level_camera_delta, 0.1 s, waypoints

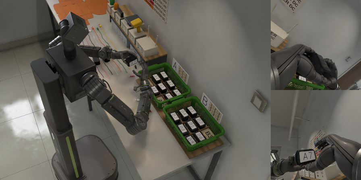R 27 1312 1432, -59 0 81, 49 -79 36, 60, tips 13 4 105, 18 76 106, 3 76 105, -10 77 102, -23 78 91. L -14 1300 1490, 59 -1 -81, -81 6 -59, 73, tips 12 4 104, 18 -82 105, 3 -82 105, -10 -81 102, -23 -78 91. Base. Camera 2370, 1 73 68, 100 -1 0

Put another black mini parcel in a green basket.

R489497513524500466502t500498500i500501500m500501500r500500500l500500500 L511502492479499528485t500480502i500511501m500507500r501504500l500500500 B500500501
